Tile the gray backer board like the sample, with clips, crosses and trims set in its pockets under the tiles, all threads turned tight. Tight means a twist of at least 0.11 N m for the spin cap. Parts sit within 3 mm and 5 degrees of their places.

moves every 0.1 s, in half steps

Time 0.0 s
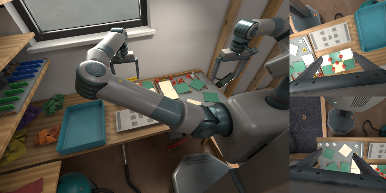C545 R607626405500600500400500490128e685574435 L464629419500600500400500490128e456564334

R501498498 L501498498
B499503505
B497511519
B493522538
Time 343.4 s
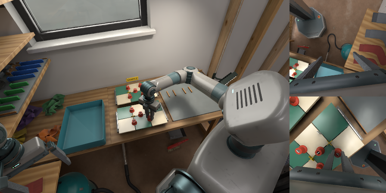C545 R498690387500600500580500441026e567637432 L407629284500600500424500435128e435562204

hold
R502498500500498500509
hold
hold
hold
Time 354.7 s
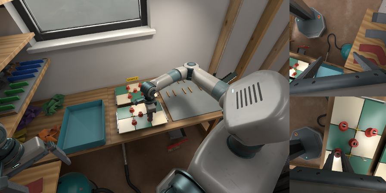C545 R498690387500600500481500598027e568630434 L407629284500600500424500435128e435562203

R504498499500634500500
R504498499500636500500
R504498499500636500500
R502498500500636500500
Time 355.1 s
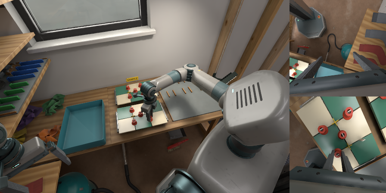C545 R498691387500600500553500585027e568632433 L407629284500600500424500435128e435562203

R502498500500636500500e500512498
R501498498499636502500
R501498498499636502500
R501498498500636502500
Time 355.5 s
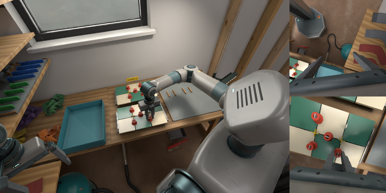C545 R498691387500600500597500526027e568634433 L408629284500600500424500435128e435561203

R502498500500636500500
R502498500500636500500
R502500500498630500500e500510498
R502500500500596500500
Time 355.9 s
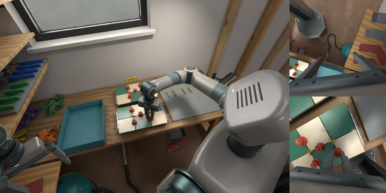C545 R498690386500600500589500454027e568637432 L407629284500600500424500435128e435561203

hold
R502498501500522500500
hold
hold
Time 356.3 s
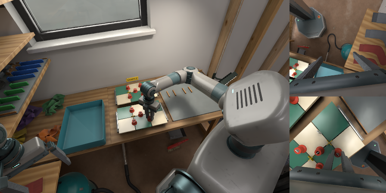C545 R498691387500600500581500442027e568637433 L407629284500600500424500435128e435562204

hold
R502498501500502502510
R502498501500502500509
hold
hold
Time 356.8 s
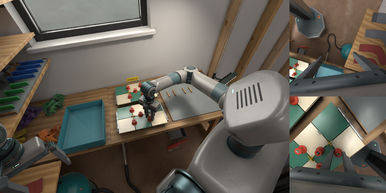C545 R498691387500600500581500441036e568637433 L408629284500600500424500435128e435562204

R503484497
R503458497e495460505
R505424503500496502500e498428511
R509396510500488502500e506392515
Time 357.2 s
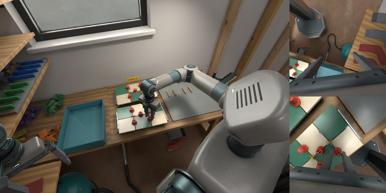C545 R498687387500600500581500441036e567632433 L407629284500600500424500435128e435561203

R514400523500478500500e521390518
R519428537500466500500e533420517
R524464548500458500500
R527490553500452500500
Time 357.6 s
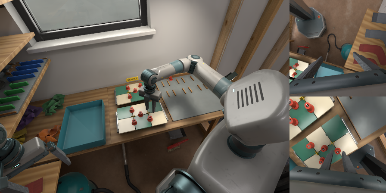C545 R500673392500600500589500455036e571618436 L408629284500600500424500435128e435562203

R527498555500450500500
R527500555500450500500
R527502555500450500500
R527502555500450500500
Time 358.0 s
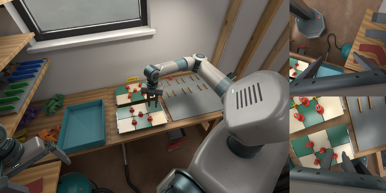C545 R504673401500600500598500481036e579618438 L408629284500600500424500435128e435562204

R527502555500450500500
R527502555502450500500
R527502555502450500500
R527502555502450500500
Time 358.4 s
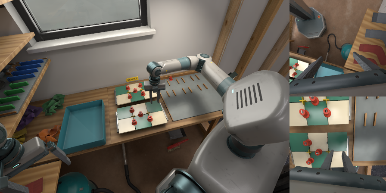C545 R508673409500600500600500509036e586619439 L408629284500600500424500435128e435562203

R525502556500450500500
R527502555500450500500
R525502554500450502500
R527502555500450502500
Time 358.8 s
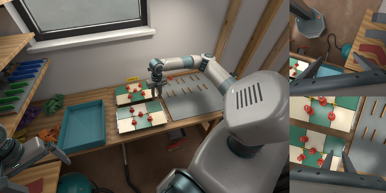C545 R512674418500600500593500536036e593619440 L407629284500600500424500435128e435562203

R527502553500450502500
R527502555500450500500
R527502553500450500500
R527500555502448500500
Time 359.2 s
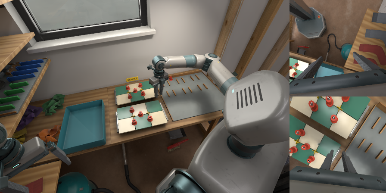C545 R516675427500600499580501561036e599620440 L408629284500600500424500435128e435562203

R527500555502448500500
R525500554502450500500e525496500
R525502554500450500500e525492500
R525502554500450500500e527492500
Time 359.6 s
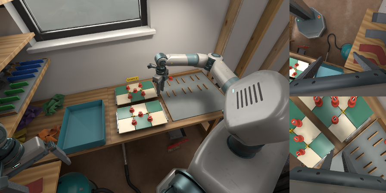C545 R519675436500600500559500580036e603620441 L408629284500600500424500435128e435562203

R527502555500450500500e527496500
R527502555500450502500e522502499
R527502555500450502500
R525500554500450502500
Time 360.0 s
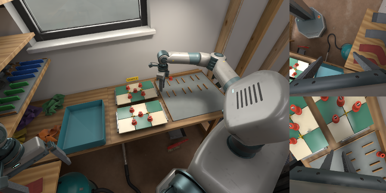C545 R523675445500600499535501594036e608619440 L408629284500600500424500435128e435561203

R527504555502450500500
R525502554502450500500
R525500554502450500500
R527500553500450500500
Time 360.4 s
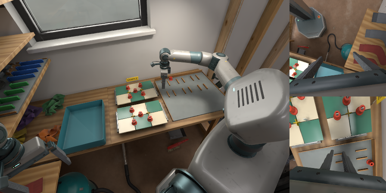C545 R527676454500600500507500600036e611619440 L408629284500600500424500435128e435561203

R527500553500450500500
R527502555500450500500
R525502556502450501500
R525502554502448501500
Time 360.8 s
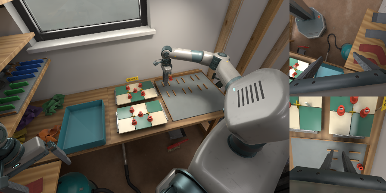C545 R531677463500600499480501598036e613619440 L408629284500600500424500435128e435561203

R527502553502448500500
R527502553500450500500
R527502555500450500500
R525500556500450500500
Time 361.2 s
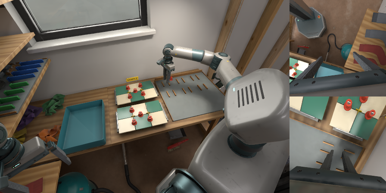C545 R535677472500600499453500588036e614619440 L408629284500600500424500435128e435561203

R527500553502450500500
R527500553502450500500
R527502553502450500500
R525502554502450500500
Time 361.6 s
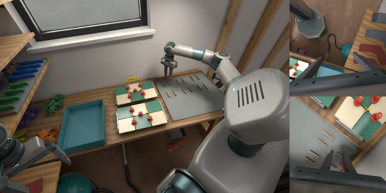C545 R539677481500600500430500572036e614619440 L408629284500600500424500435128e435561203

R525502554500450500500
R525502554500450500500
R525500554500450502500
R525502554502448501500
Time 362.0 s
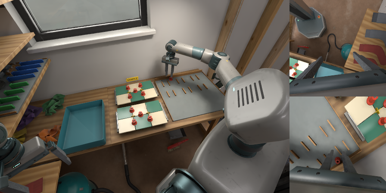C545 R542678488500600499415500553036e612618440 L408629284500600500424500435128e435561203

R525500554502448501500
R527502553502450500500
R527502553502450500500
R527502553502450500500
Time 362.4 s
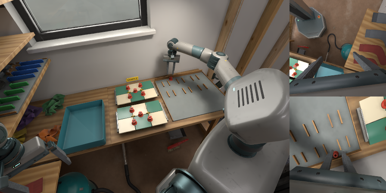C545 R547679498499600499403500523036e609618440 L408629284500600500424500435128e435561203

R524514550502452500500
R521538544502458500500
R516556533502468500500
R511562520
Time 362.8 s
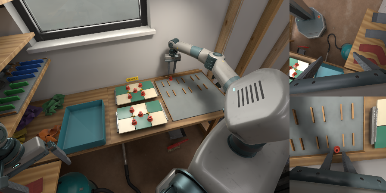C545 R550683506500600500400500499036e605619441 L408629284500600500424500435128e435561203

R506548509
hold
R502510500
R501502498500500500500
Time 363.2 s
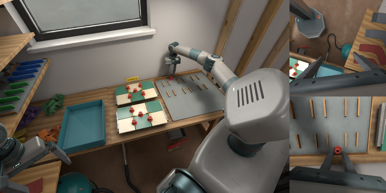C545 R551690507500600500400500495036e604622440 L408629284500600500424500435128e435561203

hold
hold
R501518498500498500500
R501538498
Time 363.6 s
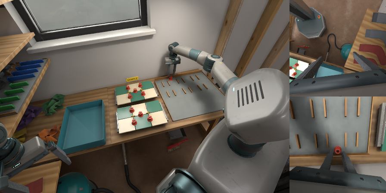C545 R551690507500600500400500495036e604622440 L408629284500600500424500435128e435561203

R501552498
R501550498
R501534498
hold
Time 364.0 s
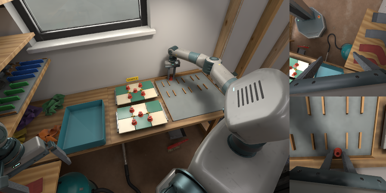C545 R551698507500600500400500494036e603626440 L408629284500600500424500435128e435561203

hold
R501500498500500500464
hold
hold
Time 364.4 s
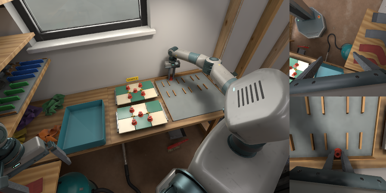C545 R551699507500600500400500495026e603626440 L408629284500600500424500435128e435561203

hold
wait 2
R500470498
R500440498
R500398498500498500500
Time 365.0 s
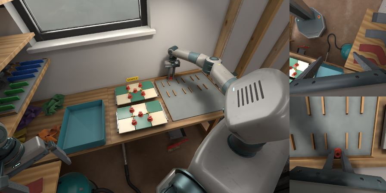C545 R551698507500600500400500494026e603625440 L408629284500600500424500435128e435561203

R498376490500496500500
R481380463500486500500
R464402434500474500500
R445438406500462500500
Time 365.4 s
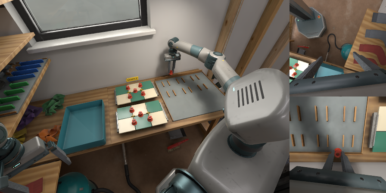C545 R548678503500600500401500488026e606617441 L408629284500600500424500435128e435561203

R433468390500454500500
R429488383498450500500
R427498380498448500500
R426500378498448500500
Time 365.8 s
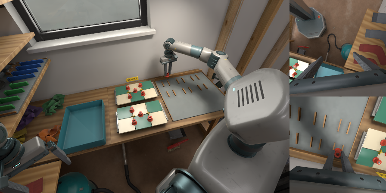C545 R537674486500600501407501463026e609616440 L408629284500600500424500435128e435561203

R426500376498448500500e480500503
R426500376498450500500
R426500378498450500500
R427500380498450500500
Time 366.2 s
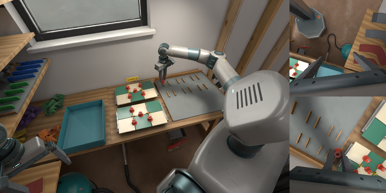C545 R525674466500600501421501438026e606616441 L408629284500600500424500435128e435562203

R427500380498448500500
R427500380498448500500
R427498380498450500500
R427498380498450500500
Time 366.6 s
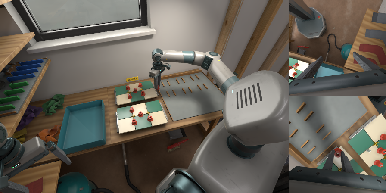C545 R514674450500600501439500421026e597617440 L408629284500600500424500435128e435562204

R427498380498450500500
R427500380500448500500
R429500381500450500500
R432506386500452500500
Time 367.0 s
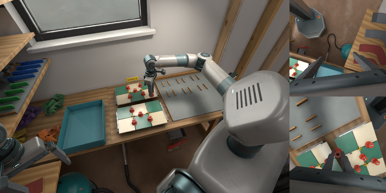C545 R502674430500600500464500407026e584617439 L408629284500600500424500435128e435562204

R439514397498458500500
R456528426498470500500
R475536456498482500500
R492530481
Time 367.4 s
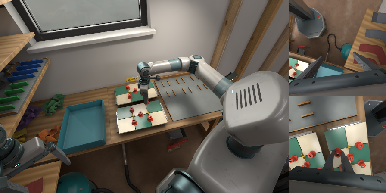C545 R492678414500600500486500401026e574620436 L407629284500600500424500435128e435562204

hold
hold
hold
hold
hold
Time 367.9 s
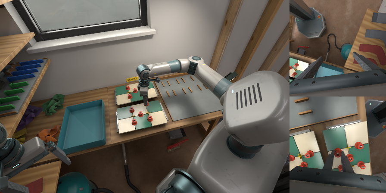C545 R492680414500600500487500401026e573621436 L407629284500600500424500435128e435562203

R502504501
R502510501
R502524501
R502534501
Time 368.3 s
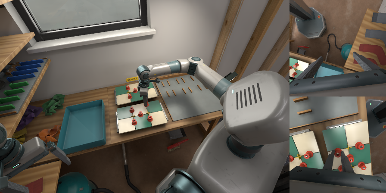C545 R492683414500600500487500401026e573622436 L408629284500600500424500435128e435562203

R502532501e502512500
R502524501500500502510
R502512500500500502509
R504504499
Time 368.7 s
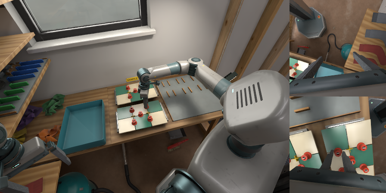C545 R492687414500600500487500401035e574624436 L407629284500600500424500435128e435562203

hold
hold
R502498500
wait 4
R502504500
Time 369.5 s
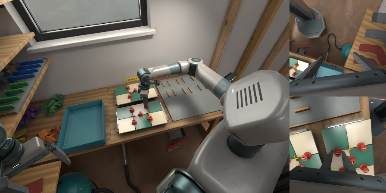C545 R492687414500600500487500401035e574624436 L407629284500600500424500435128e435562203

R502510500
hold
R502506500
hold
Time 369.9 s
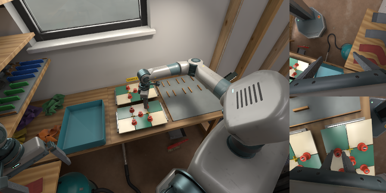C545 R492688414500600500487500401035e574624436 L407629284500600500424500435128e435562203

R502500500500500500489
hold
hold
hold
R504498499500506500496
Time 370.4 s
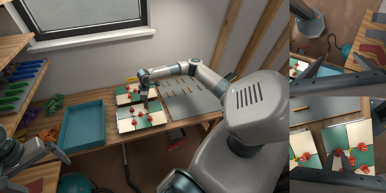C545 R491688414500600500487500401027e574625436 L407629284500600500424500435128e435562203

R504498499500544500500
R504500499500586500500
R502500500500620500500
R502500500500636500500
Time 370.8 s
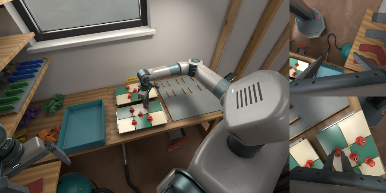C545 R492688414500600500453500412027e574625436 L407629284500600500424500435128e435562203

R502500500500640500500
R502500500500642500500
R502500500498642500500
R502500500498644500500
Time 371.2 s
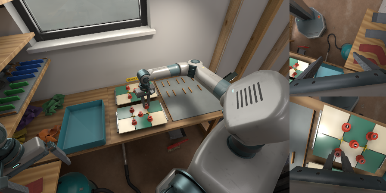C545 R492688414500600500404500471027e573627436 L408629284500600500424500435128e435562203

R502500500499644502500
R502500500500642502500
R502500500500642502500
R502500500500642500500
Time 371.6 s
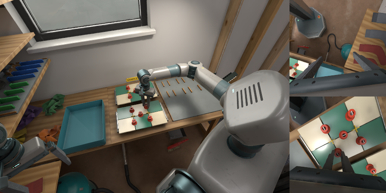C545 R492689414500600500412500547027e573629436 L408629284500600500424500435128e435562203

R502500500500642500500
R502500500500642500500
R502500500500642502500
R502500500500644502500
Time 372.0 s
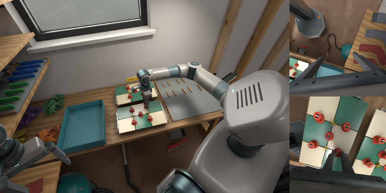C545 R492689414501600500472500596027e573631435 L407629284500600500424500435128e435562203

R502500500500644502500
R502500500500644502500e495510497
R502500500500642502500
R502500500500642502500
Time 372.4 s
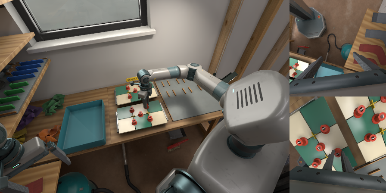C545 R492689414500600500549500587027e573633435 L408629284500600500424500435128e435562203

R502500500500642502500
R502500500500642500500
R500500500500642500500e495508497
R502500500500644500500e496488501
